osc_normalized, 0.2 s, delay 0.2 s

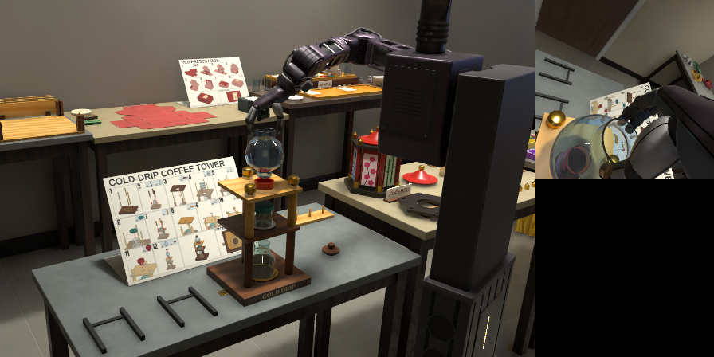R 421 95 428, 1 0 -100, 70 71 1, 43, tips 13 11 105, 20 66 105, 5 66 105, -9 35 47, -18 35 43. Base. Camera -463 1128 777, 61 -72 -33, -76 -65 3

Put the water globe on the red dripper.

[0.000, -0.001, -0.034, 0.000, 0.000, 0.000, 0.30, 0.000, 0.000, 0.000, 0.000, 0.000, 0.000, 0.000, 0.000, 0.000, 0.000, 0.000, 0.000, 0.000, 0.000, 0.000, 0.000, 0.000, 0.000]
